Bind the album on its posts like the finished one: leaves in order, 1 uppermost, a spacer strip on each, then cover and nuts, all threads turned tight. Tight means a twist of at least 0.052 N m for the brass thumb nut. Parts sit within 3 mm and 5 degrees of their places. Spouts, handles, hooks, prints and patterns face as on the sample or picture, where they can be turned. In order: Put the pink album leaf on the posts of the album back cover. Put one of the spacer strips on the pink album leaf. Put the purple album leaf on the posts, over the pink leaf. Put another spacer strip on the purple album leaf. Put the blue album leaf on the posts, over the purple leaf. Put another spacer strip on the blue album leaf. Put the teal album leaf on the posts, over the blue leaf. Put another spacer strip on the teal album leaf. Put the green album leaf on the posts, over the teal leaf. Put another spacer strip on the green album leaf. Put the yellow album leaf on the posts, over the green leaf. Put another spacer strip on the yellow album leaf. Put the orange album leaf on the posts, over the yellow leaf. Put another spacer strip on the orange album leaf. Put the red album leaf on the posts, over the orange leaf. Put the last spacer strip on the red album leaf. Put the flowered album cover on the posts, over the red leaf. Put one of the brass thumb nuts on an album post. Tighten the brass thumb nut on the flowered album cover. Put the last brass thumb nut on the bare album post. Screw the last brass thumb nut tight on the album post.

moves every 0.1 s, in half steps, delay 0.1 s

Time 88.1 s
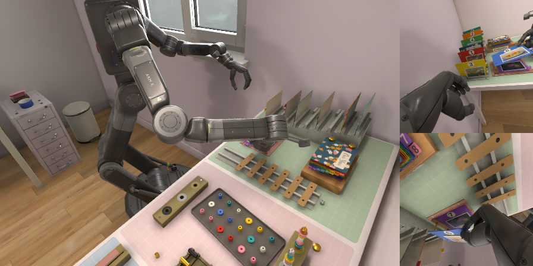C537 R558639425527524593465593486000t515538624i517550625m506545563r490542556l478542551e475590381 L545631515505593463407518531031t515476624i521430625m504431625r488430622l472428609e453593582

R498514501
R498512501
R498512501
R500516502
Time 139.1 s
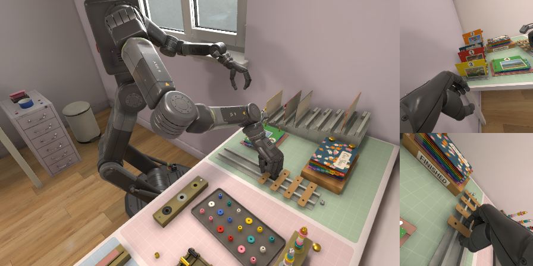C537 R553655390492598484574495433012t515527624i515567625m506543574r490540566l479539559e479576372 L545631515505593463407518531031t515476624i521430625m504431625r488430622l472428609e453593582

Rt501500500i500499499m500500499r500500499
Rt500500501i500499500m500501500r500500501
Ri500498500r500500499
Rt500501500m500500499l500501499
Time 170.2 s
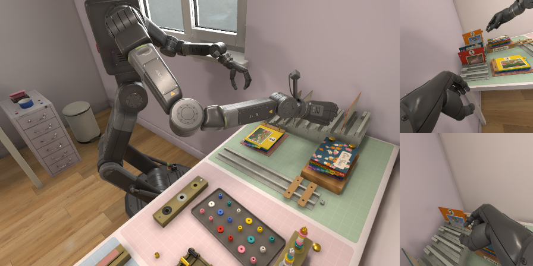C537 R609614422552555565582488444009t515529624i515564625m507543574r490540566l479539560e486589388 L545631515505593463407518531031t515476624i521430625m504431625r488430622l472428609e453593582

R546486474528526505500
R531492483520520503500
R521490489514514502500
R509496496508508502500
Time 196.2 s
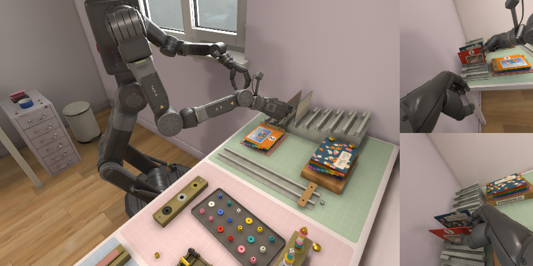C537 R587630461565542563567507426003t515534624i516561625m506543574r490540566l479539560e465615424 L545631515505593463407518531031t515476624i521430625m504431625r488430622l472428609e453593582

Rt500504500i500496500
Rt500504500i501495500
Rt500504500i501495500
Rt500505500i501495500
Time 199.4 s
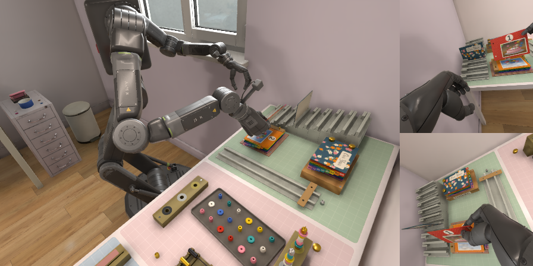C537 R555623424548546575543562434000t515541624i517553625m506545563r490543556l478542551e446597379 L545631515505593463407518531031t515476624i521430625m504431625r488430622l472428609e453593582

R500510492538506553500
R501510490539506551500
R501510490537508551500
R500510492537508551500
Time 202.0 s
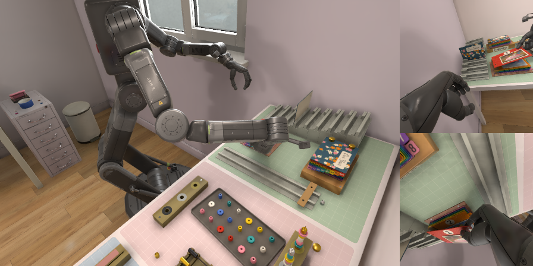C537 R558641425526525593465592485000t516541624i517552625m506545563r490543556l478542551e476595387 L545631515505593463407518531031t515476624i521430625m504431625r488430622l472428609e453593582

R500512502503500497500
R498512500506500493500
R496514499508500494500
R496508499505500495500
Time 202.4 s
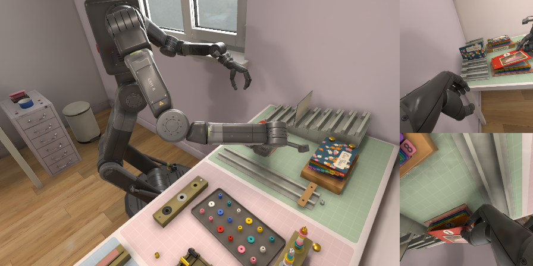C537 R558644425526523594467593487000t516541624i517552625m506545563r490543556l478542551e475596388 L545631515505593463407518531031t515476624i521430625m504431625r488430622l472428609e453593582

hold
hold
R498498501
Rt501510497
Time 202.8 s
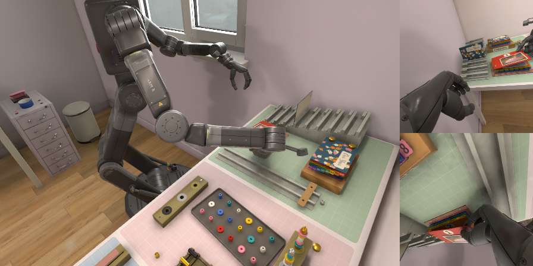C537 R558645424527520594469594489000t516541624i517552625m506545563r490543556l478542551e475597388 L545631515505593463407518531031t515476624i521430625m504431625r488430622l472428609e453593582

Rt501505498i501495498
R498496501t501500500i500500501
R498494501t501499500i500501500
R498492501497500503500t501498500i500501499
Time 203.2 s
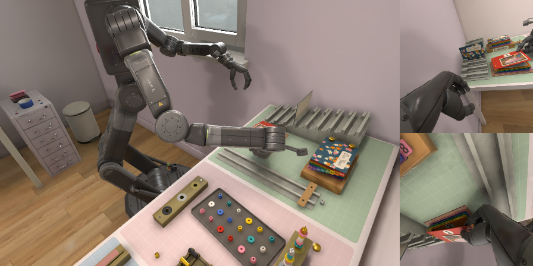C537 R558645424527520594468594489000t516540624i517554626m506545563r490543556l478542551e475597388 L545631515505593463407518531031t515476624i521430625m504431625r488430622l472428609e453593582

R493494496494500507500t500498500i500502499
R485494486492500506500t500498500i499503500
R475496477493500504500t500493500i499508500m500499504r500498504l501498502
R471492474495500505500t499494500l501498503
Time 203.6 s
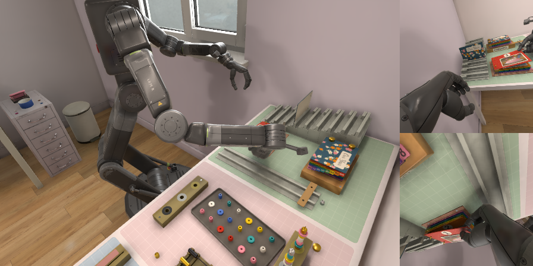C537 R556645423526525593465593485000t516537624i517556625m506545563r490543556l478542551e475596387 L545631515505593463407518531031t515476624i521430625m504431625r488430622l472428609e453593582

R472482472492500506500t499495500i499506500m500499507r500498507l501498506
R472462470489500510500m500500503r500500504
R475450467483494510500t500494500i499506500m500498505r500500504
R486450459476486506500t500493500i500506500m500499504l500500502
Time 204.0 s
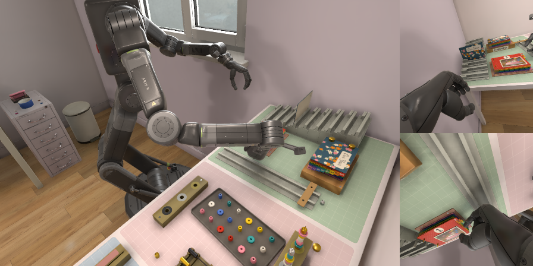C537 R551640416524532592460589479007t515531624i516563625m506544569r490541563l479539557e471594382 L545631515505593463407518531031t515476624i521430625m504431625r488430622l472428609e453593582

R505460456469476500500i500505500r500500502l500500502
R522474454465466493500m500500502
R535486453462458488500m500501502r500499501
R537492452462456488500r500499501
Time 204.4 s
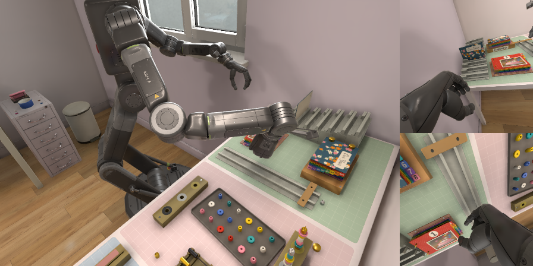C537 R552635407509551585468583453016t515525624i516569625m507543573r490541565l479539559e475585376 L545631515505593463407518531031t515476624i521430625m504431625r488430622l472428609e453593582

R538490450460456486500
R537490452460456486500
R537490452458454485500
R534492455458456485500
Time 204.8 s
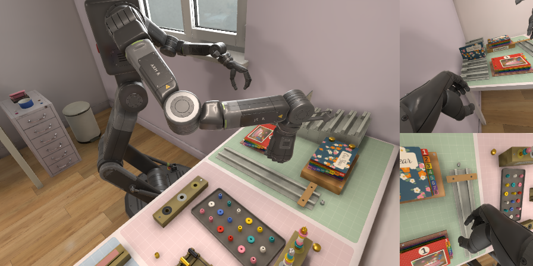C537 R560634396490573568494568427017t515524624i516569625m507544574r490540566l479539559e485578377 L545631515505593463407518531031t515476624i521430625m504431625r488430622l472428609e453593582

R534490455459456483500
R534490455460456486500
R534492455460456486500
R534494455458456485500
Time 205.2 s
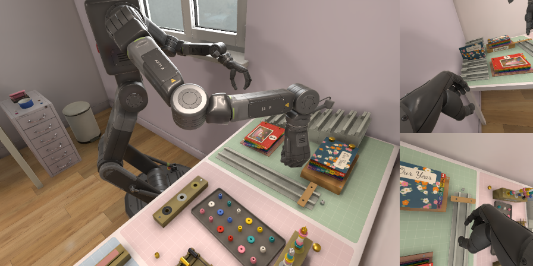C537 R567634385481590540526544414017t515524624i516569625m507544574r490540566l479539559e490574378 L545631515505593463407518531031t515476624i521430625m504431625r488430622l472428609e453593582

R532494455459454483500
R532492455461454484500
R528494455462458486500
R526498461464462487500
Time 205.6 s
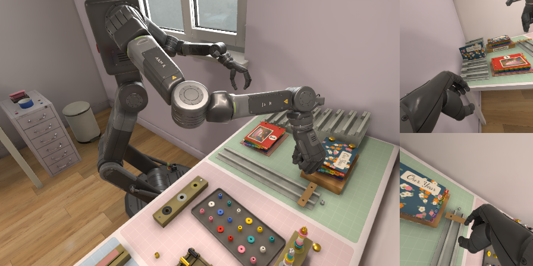C537 R574633375483598508556516419017t515524624i516569625m507544574r490540566l479539559e490572377 L545631515505593463407518531031t515476624i521430625m504431625r488430622l472428609e453593582

R521514468470468488500
R515538475478474490500
R508556484485484494500
R504556493493492496500
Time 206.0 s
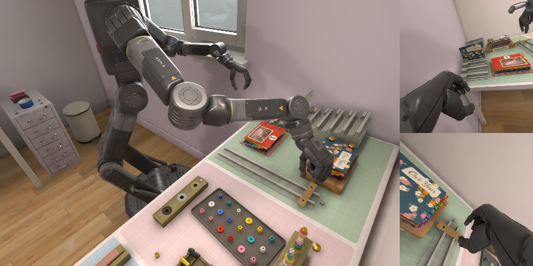C537 R579639367491599486573497431017t515524624i516569625m507544574r490540566l479539559e489573376 L545631515505593463407518531031t515476624i521430625m504431625r488430622l472428609e453593582

R500540500
hold
R496502501
hold
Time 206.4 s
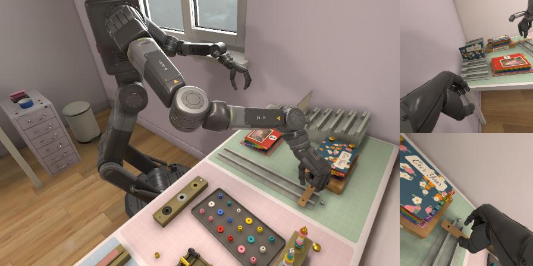C537 R579646367492598484574495433017t515524624i516569625m507544574r490540566l479539559e489577379 L545631515505593463407518531031t515476624i521430625m504431625r488430622l472428609e453593582

hold
hold
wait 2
R498514501
R498532501498498500500
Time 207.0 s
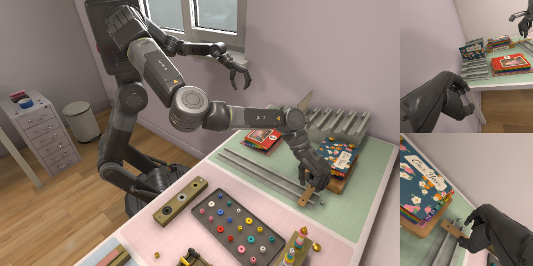C537 R579646367492598484574495433017t515524624i516569625m507544574r490540566l479539559e489577378 L545631515505593463407518531031t515476624i521430625m504431625r488430622l472428609e453593582

R498542501e510514517
R498536501
R498520500
hold
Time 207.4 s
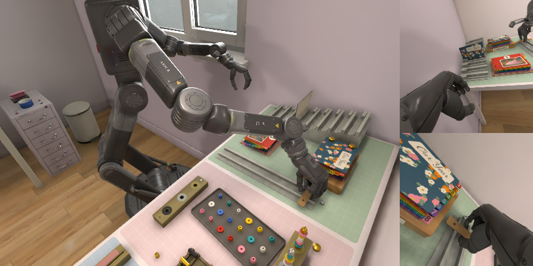C537 R579654366492598483574495433017t515524624i516569625m507544574r490540566l479539559e490579381 L545631515505593463407518531031t515476624i521430625m504431625r488430622l472428609e453593582

hold
Rt500502500i500499500
Rt500504500i500497500
hold
Rt500503500i500497500
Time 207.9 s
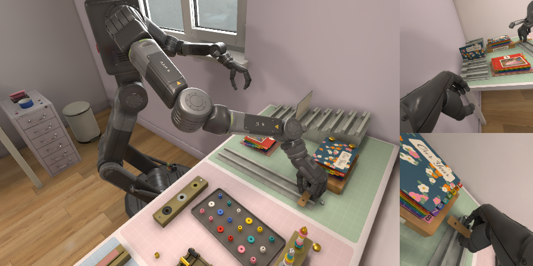C537 R579654366492598483574495433014t515527624i516568625m507544574r490540566l479539559e490579382 L545631515505593463407518531031t515476624i521430625m504431625r488430622l472428609e453593582

Rt500503500i500497500
Rt499500500i499500500m500500499
Rt499500500i499500500m500500498r500500499l500500499
Ri500499500
Rt500501500
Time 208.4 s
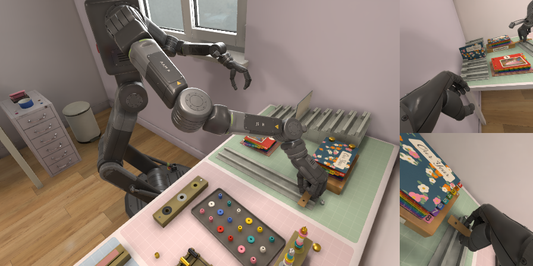C537 R579654366492598483574495433011t515529624i515566625m507544574r490540565l479539559e490579382 L545631515505593463407518531031t515476624i521430625m504431625r488430622l472428609e453593582

Rm500500501r500500501l500500501
hold
Rm499500500r499500500l501500500
Ri500499500m500500499r500500499l501500499
hold
R498486501m500500499r500500499l500500499
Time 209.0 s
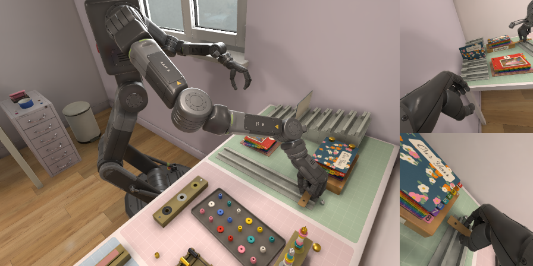C537 R579654366492598483574495433010t515529624i516565625m506544573r490540565l479539559e490579382 L545631515505593463407518531031t515476624i521430625m504431625r488430622l472428609e453593582

R498464501
R494446507500498500500
R488438515500494500500
R477444535500484500500t501501500
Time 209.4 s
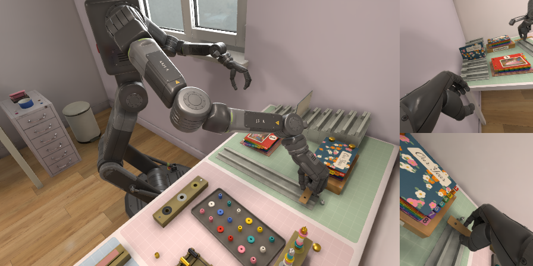C537 R579649367493598483575494434010t515529624i516565625m506544572r490540564l479539558e489577379 L545631515505593463407518531031t515476624i521430625m504431625r488430622l472428609e453593582

R463456557500472500500
R449472578500464500500i500499500
R442480589502458500500t500501500
R443484595501454502500
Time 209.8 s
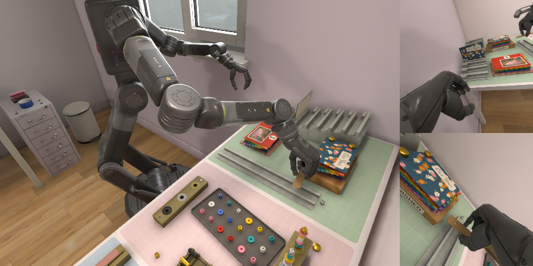C537 R573640377496598482585494447010t515529624i516565625m506544572r490540564l479539558e483571371 L545631515505593463407518531031t515476624i521430625m504431625r488430622l472428609e453593582

R446484598501452502500i500498500
R458488601500450500500t500502500
R469490606500448500500e498486493
R483496609500444500500t499503499i500498499
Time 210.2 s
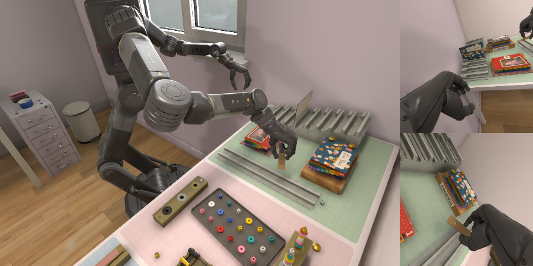C537 R563637396501598481597494477010t515529624i516565626m506544572r490540564l479539558e478565365 L545631515505593463407518531031t515476624i521430625m504431625r488430622l472428609e453593582

R500496607502442500500i500497499
R507502609502438500500
R513500611502438500500t500502500
R514502607500440500500
